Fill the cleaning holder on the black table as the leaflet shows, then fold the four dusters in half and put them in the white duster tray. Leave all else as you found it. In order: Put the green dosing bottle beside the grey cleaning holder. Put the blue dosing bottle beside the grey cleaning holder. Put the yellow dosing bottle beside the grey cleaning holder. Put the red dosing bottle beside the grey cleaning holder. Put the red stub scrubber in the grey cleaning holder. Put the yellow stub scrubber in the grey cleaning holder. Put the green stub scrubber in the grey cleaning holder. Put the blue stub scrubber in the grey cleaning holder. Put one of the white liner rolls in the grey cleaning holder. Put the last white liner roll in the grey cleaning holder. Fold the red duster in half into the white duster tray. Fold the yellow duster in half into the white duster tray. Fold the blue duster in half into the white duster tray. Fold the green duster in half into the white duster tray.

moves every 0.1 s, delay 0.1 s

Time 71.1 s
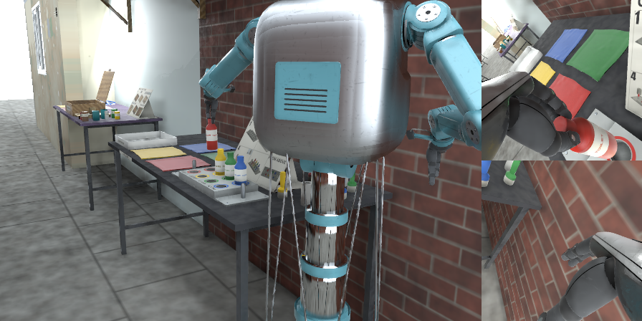C512 R648582586500600500540500592096t515488623i521606624m504606625e635528491 L466560752500600500526500403019t516471624i521439625m504436626e476513656

R500513500e494515500 L500512500e500513501
R500520500e493521501 L501520500e502521501
R500525500e492522501 L501525500e503524501
R500524500e494521501 L500523500e502523501
R500521500e496521501 L500520500e501522501
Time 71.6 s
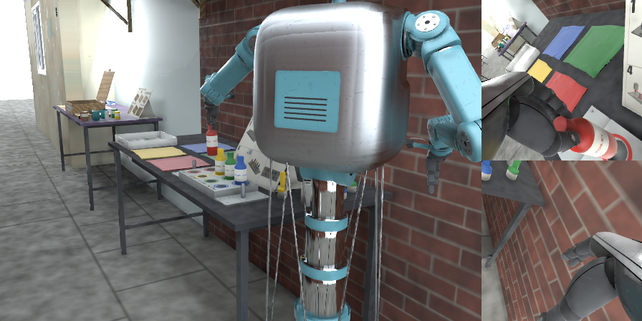C512 R648590586500600500540500592096t515488623i521606624m504606625e632536491 L466568752500600500526500403019t516471624i521439625m504436626e477520656

R500519500e496521501 L500519500e501522501
R500519500e495521501 L500519500e501522501
R500516500e496520500 L500515500e500521500
R500509500e497515500 L500508500e499516500
Re497507500 L500501499
